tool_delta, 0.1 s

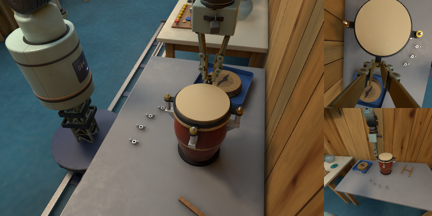R 130 503 644, 0 100 0, -94 0 33, 19. Base. Camera 1470, -5 72 70, 100 7 0

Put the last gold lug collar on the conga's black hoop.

R500500503500500500492 B500500500
